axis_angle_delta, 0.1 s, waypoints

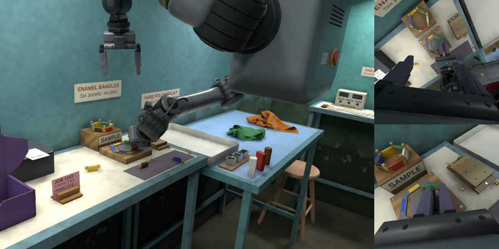R 493 -35 46, 72 -42 -54, -51 -86 0, 16. L 517 21 293, 0 -14 -99, -71 -70 10, 94. Base. Camera -237 770 436, 52 -81 -28, -82 -56 9

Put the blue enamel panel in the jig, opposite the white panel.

right position: 0.0 0.0 0.2; rotation: 0.02 0.09 1.00 0.6
left position: 0.0 0.0 0.0
base: 0.0 0.0 0.0
